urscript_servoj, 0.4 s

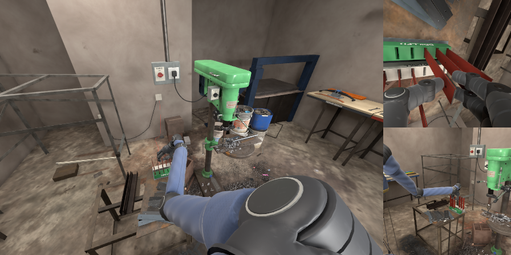R joints 39 0 55 68 -33 -89 -84, 927 -529 205, 42 31 -85, 29 84 45, 12, tips 0 -17 176, 15 17 178, -15 18 178. Torso joints 827. Base. Head -45 32. Camera 121 -70 1084, 60 -60 -53, -71 -71 0
servoj([0.6756, -0.0001, 0.9672, 1.1798, -0.5696, -1.5553, -1.4574])
rq_move(235)
set_thumb([0.000, -0.017, 0.176])
set_index([0.015, 0.017, 0.178])
set_middle([-0.015, 0.018, 0.178])
set_torso([0.827])
set_base([0.000, 0.000, 0.0000])
set_head([-0.7864, 0.5577])

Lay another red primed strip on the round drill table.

servoj([0.6874, -0.0093, 0.9754, 1.2064, -0.5753, -1.5859, -1.4539])
rq_move(233)
set_thumb([0.000, -0.019, 0.176])
set_middle([-0.015, 0.017, 0.179])
set_base([0.000, 0.000, -0.0002])
set_head([-0.7839, 0.5575])
